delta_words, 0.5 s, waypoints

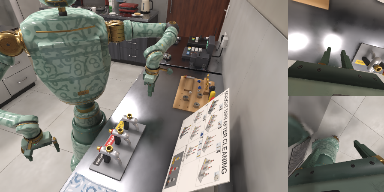R -470 738 475, 0 100 0, -90 0 -43, 110. L 51 532 722, 0 100 0, -33 -1 -95, 32. Base. Camera 1561, 1 61 79, 100 -2 0

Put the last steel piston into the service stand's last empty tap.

R right 0 tipaway 0 L right 122 down 27 away 156 tipaway 0 B500500500
